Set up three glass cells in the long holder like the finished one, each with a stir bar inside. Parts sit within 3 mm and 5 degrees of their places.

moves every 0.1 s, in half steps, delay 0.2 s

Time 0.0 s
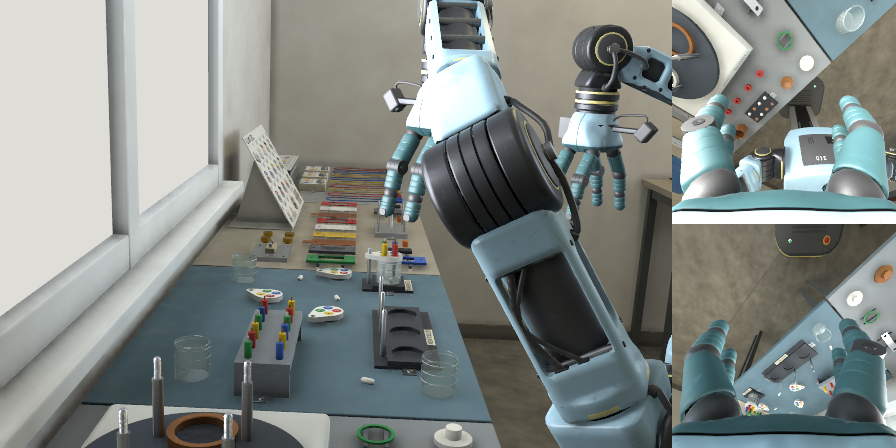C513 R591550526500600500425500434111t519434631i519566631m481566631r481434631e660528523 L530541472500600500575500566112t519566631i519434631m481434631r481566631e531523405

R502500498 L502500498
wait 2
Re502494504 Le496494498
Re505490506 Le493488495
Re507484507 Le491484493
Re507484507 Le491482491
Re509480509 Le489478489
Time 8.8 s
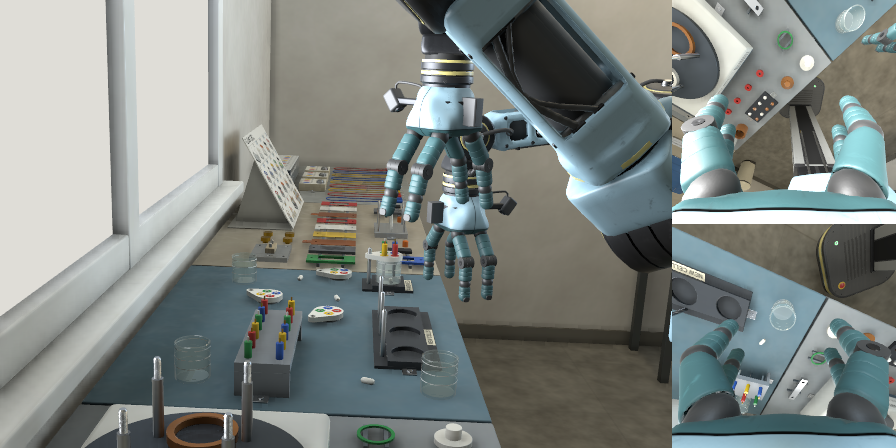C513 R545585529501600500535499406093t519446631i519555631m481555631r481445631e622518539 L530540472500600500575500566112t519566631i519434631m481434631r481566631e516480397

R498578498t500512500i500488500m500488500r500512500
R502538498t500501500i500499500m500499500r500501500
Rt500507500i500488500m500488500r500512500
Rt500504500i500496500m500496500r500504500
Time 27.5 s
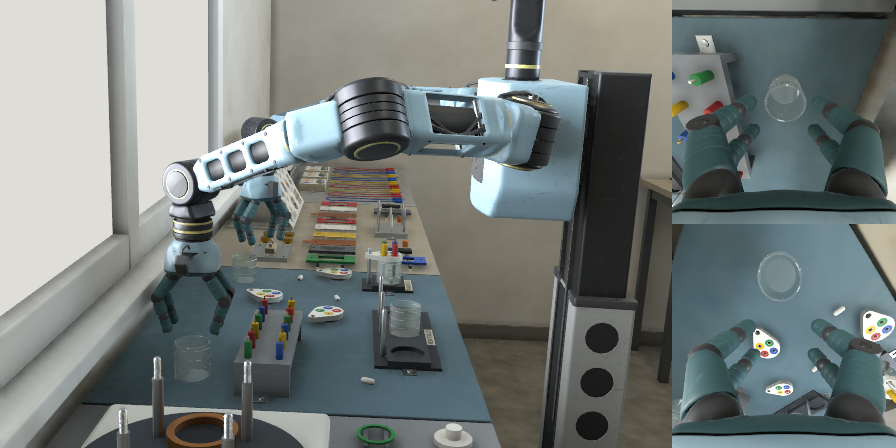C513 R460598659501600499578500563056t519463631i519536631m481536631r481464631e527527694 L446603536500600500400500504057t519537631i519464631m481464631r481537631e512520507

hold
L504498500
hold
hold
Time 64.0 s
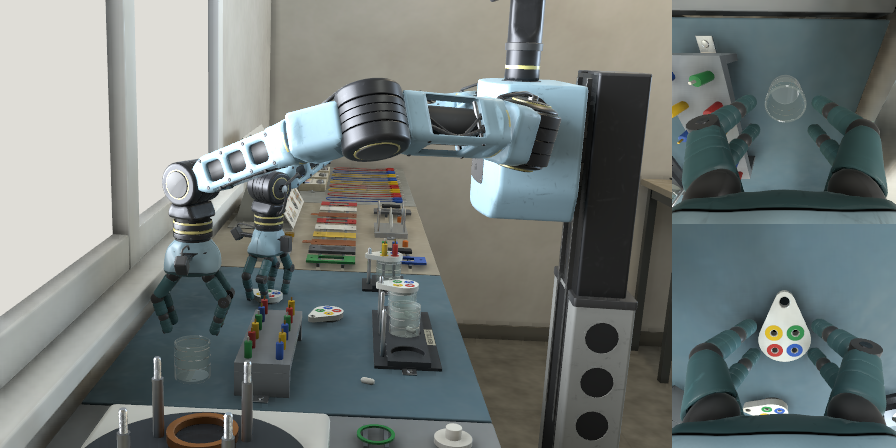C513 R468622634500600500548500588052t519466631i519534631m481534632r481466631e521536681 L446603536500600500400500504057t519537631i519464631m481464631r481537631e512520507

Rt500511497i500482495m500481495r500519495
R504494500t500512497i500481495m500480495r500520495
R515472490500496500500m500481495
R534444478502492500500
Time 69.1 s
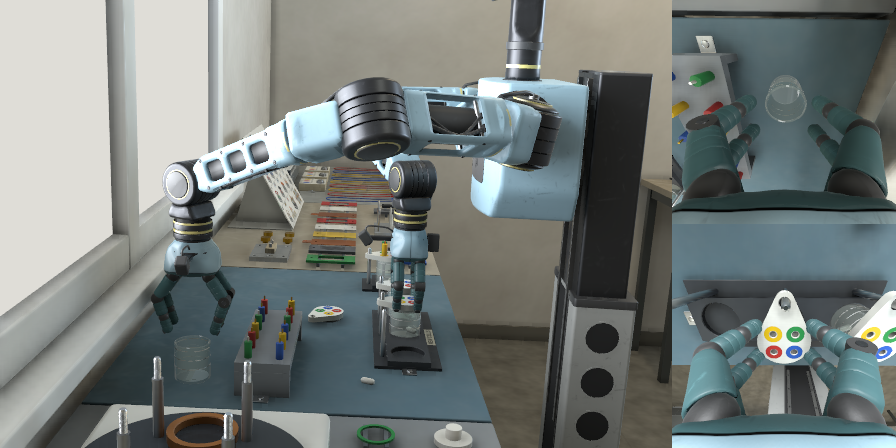C513 R535607584500600500503500600043t519471630i519530631m481531631r481470631e517526654 L447603536500600500400500504057t519537631i519464631m481464631r481537631e512520507

hold
hold
R502500502
R502494502
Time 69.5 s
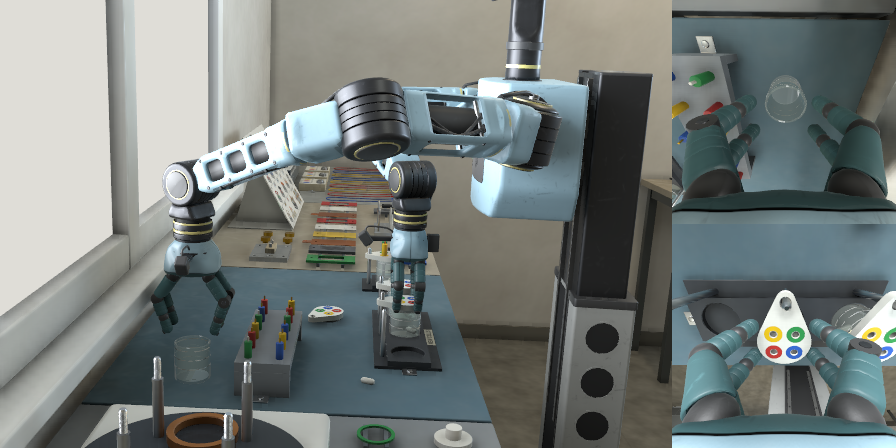C513 R534607584500600500503500600052t519466630i519535631m481535631r481466631e517526654 L447603536500600500400500504057t519537631i519464631m481464631r481537631e512520507

R501468508t500499501
R494436521
R476420561 L502498502
R461422605
R448438642
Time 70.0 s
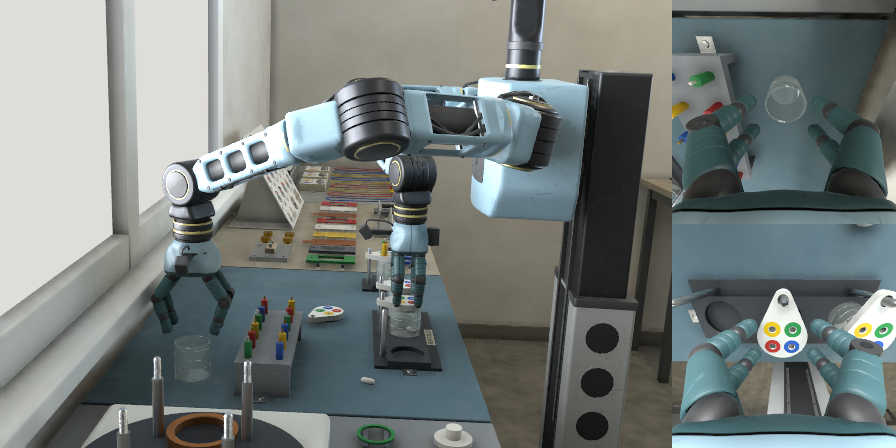C513 R535605585500600500503500600054t519465631i519535631m481536631r481465631e517524656 L447603536500600500400500504057t519537631i519464631m481464631r481537631e512520507

R444452659
R449466666t499500500 L502498502
R457476669e589484660
R468482674e608494650
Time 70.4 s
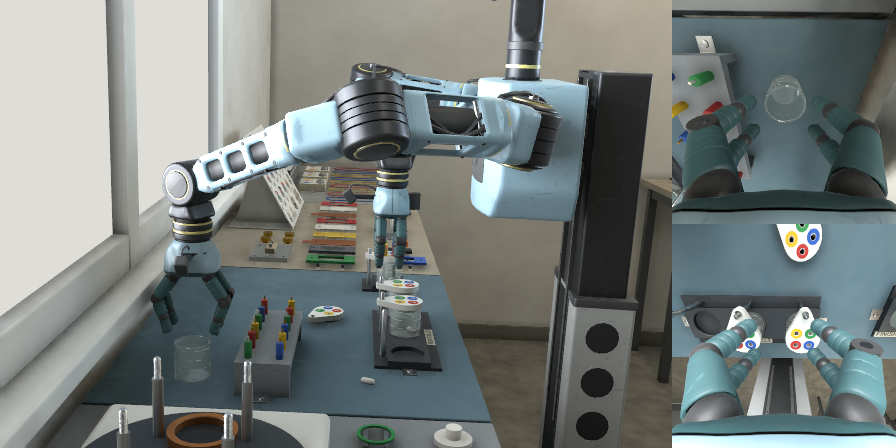C513 R526591606500600499503501600054t519465631i519535631m481536631r481465631e521517680 L446603536500600500400500504057t519537631i519464631m481464631r481537631e512520507

R478484675e627502642
R490488678e644514626
R502490679e660524610
R516490677e670534587
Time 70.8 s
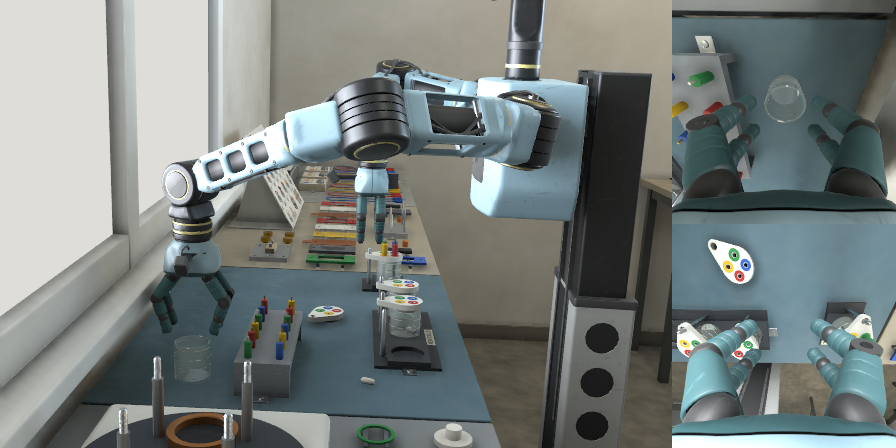C513 R519587635500600499503501600054t518465631i519535631m481536631r481465631e539515707 L446603536500600500400500504057t519537631i519464631m481464631r481537631e512520507

R526490676
R536490673
R540492669
R539492647504500500500
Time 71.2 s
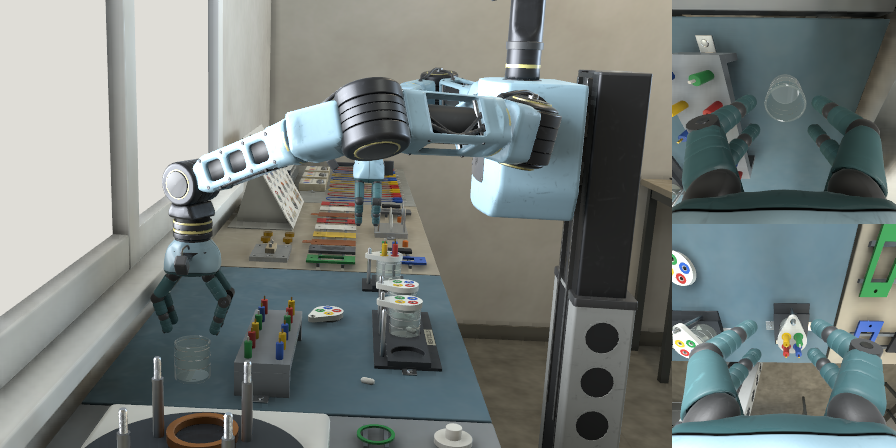C513 R520586665500600498503502600054t518465631i519535631m481536631r481465631e568521725 L446603536500600500400500504057t519537631i519464631m481464631r481537631e512520507

R534494619
R524496574
hold
R505500512
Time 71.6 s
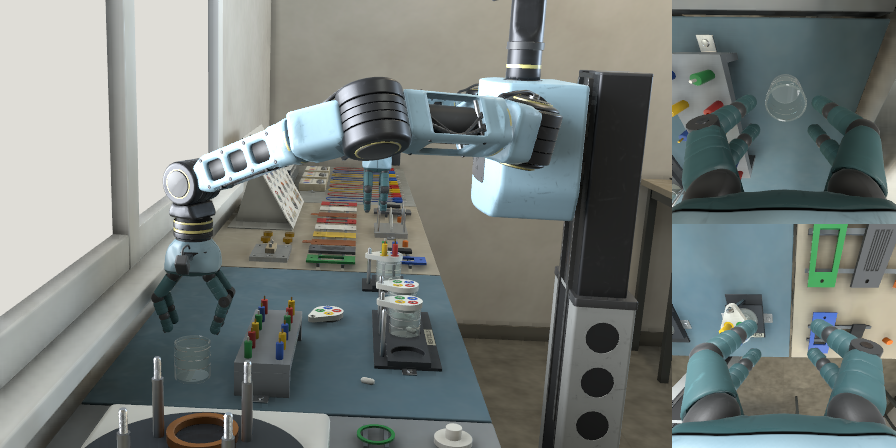C513 R526584691499600498503502600054t518465631i519535631m481536631r481465631e594530727 L447603536500600500400500504057t519537631i519464631m481464631r481537631e512520507

hold
hold
hold
hold
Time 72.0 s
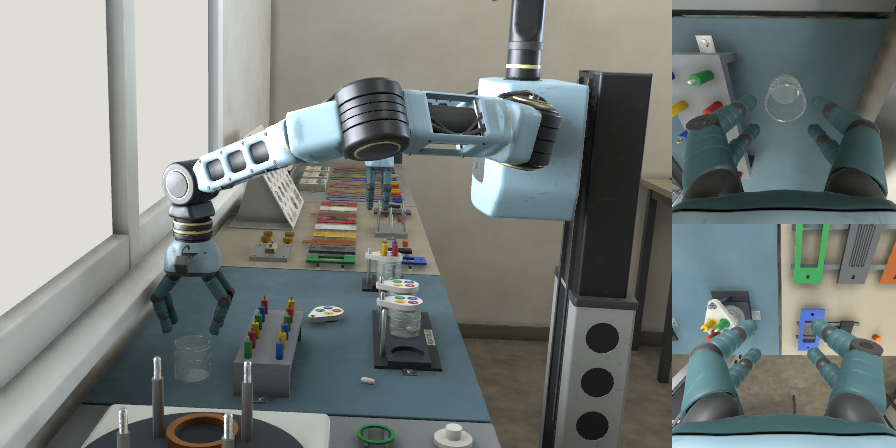C513 R527584696500600500503500600054t518465631i519535631m481536631r481465631e598531726 L446603536500600500400500504057t519537631i519464631m481464631r481537631e512520507

R502500498
R502498496 L502500496
hold
R502498498
hold
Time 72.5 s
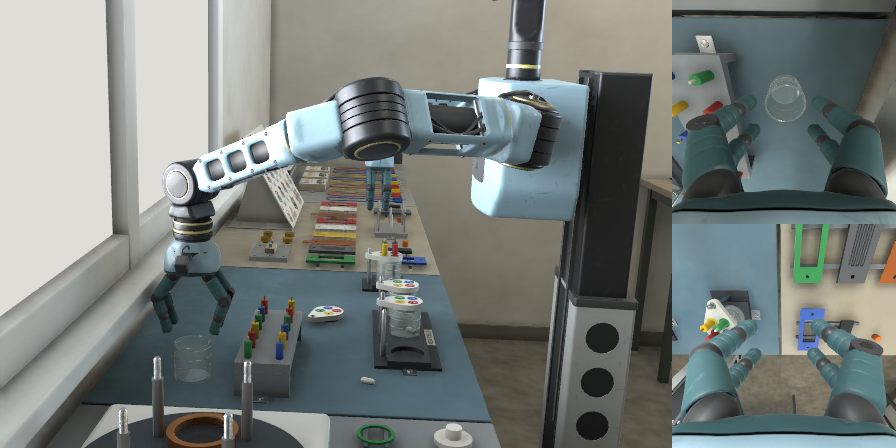C513 R527584696500600500503500600054t518465631i519535631m481536631r481465631e598531726 L446603536500600500400500504057t519537631i519464631m481464631r481537631e512520507

hold
L502470500
L502442500500498500500
L502428500500480500500
L504436498500460500500
